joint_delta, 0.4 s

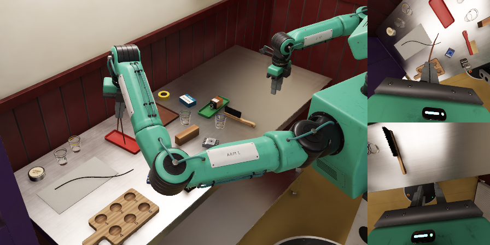R joints 105 30 -99 111 -78 84 -117, 503 -72 152, 0 0 -100, 29 -96 0, 30. L joints 112 81 -86 91 85 -110 -19, 508 624 295, 13 14 -98, -44 -88 -18, 1. Torso joints 597. Base. Camera -481 1002 1038, 68 -43 -60, -53 -85 0

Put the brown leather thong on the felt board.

L450521490445457581489499 B500500500
